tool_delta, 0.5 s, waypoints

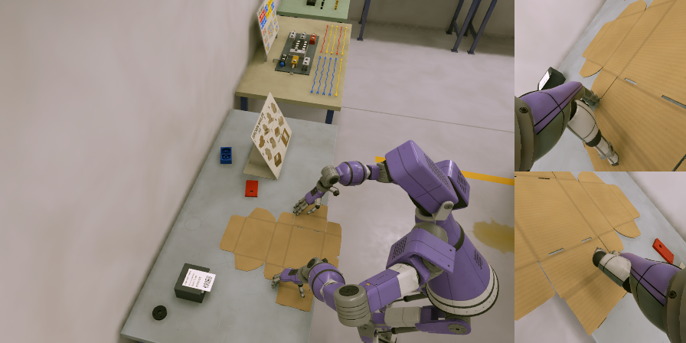R 320 1401 1151, 31 95 5, -94 31 -15, 43, tips 57 91 68, 29 144 97, 6 154 101, -18 145 98. L 160 1405 732, -2 98 -19, 86 -8 -50, 96, tips 15 12 123, 21 -106 124, 4 -107 125, -12 -107 122. Base. Camera 2202, 1 71 71, 100 -2 0

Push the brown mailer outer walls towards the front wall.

R496519499504500499503t499500500i498500500m499509487r500500500 L492482502498500500500t500500500i501501501m501506501 B478495499
